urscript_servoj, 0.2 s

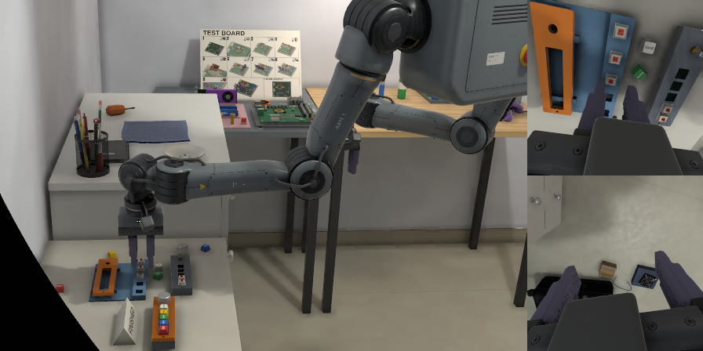R joints 13 -6 -27 83 1 -97 26, 463 -26 875, 0 0 -100, 0 -100 0, 94. L joints 8 13 67 79 -30 -94 -62, 270 658 855, 0 0 -100, -42 -91 0, 25. Torso joints 550. Base. Camera -1063 1198 1641, 78 -50 -37, -52 -85 4
servoj([0.2227, -0.1128, -0.4736, 1.4417, 0.0258, -1.6901, 0.4602]) # right
rq_move(0) # right
servoj([0.1355, 0.2221, 1.1607, 1.3723, -0.5182, -1.6426, -1.0849]) # left
rq_move(187) # left
set_torso([0.550])
set_base([0.000, 0.000, 0.0000])

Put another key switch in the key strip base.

servoj([0.1350, 0.2448, 1.1427, 1.3279, -0.5118, -1.6135, -1.0825]) # left
set_base([0.000, 0.000, 0.0001])
